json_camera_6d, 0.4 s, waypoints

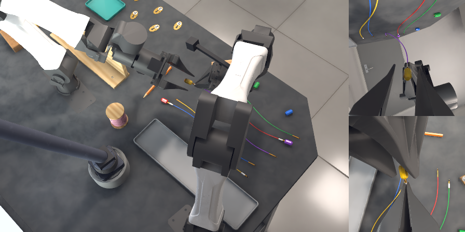R 61 -80 1101, -42 27 86, 30 -86 42, 2. L 32 -87 1106, 90 40 17, 42 -91 -5, 36. Camera 1073, -9 -45 -89
{"right": {"position": [0.061, -0.080, 1.101], "rotation": [-0.856, -0.433, -0.284, 0.296, -0.859, 0.417], "gripper": 0.002}, "left": {"position": [0.032, -0.087, 1.106], "rotation": [-0.133, -0.117, 0.984, 0.417, -0.907, -0.052], "gripper": 0.036}}

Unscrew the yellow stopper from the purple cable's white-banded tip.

{"right": {"position": [0.060, -0.080, 1.101], "rotation": [-0.856, -0.433, -0.284, 0.297, -0.859, 0.417], "gripper": 0.000}, "left": {"position": [0.032, -0.089, 1.106], "rotation": [0.243, -0.779, 0.577, 0.367, -0.477, -0.799], "gripper": 0.036}}
